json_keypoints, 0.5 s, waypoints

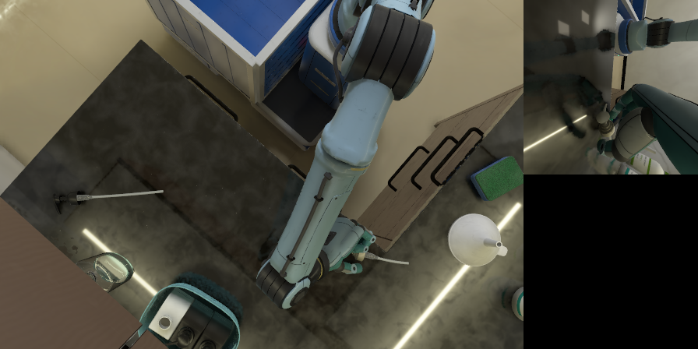R 574 -460 25, 73 17 -66, -42 88 -24, 29, tips 18 24 148, 18 89 149, 7 52 88, -12 48 79, -25 46 71. Camera 344 -517 1161, -3 4 -100, 75 66 0
{"arm": {"points": [485.7, -480.0, 103.9, 583.8, -481.6, 30.6, 563.5, -438.6, 18.8], "thumb": [18.2, 23.7, 148.1], "index": [17.8, 89.4, 148.9], "middle": [7.2, 51.7, 88.3], "ring": [-11.8, 47.8, 78.6], "little": [-25.4, 46.4, 71.0]}}

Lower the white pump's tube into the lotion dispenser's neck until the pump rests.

{"arm": {"points": [486.1, -479.9, 102.5, 581.6, -477.0, 27.5, 565.7, -443.5, 18.3], "thumb": [18.3, 31.6, 148.2], "index": [18.0, 82.3, 149.0], "middle": [7.7, 51.7, 88.3], "ring": [-11.8, 47.9, 79.1], "little": [-24.8, 46.4, 71.0]}}
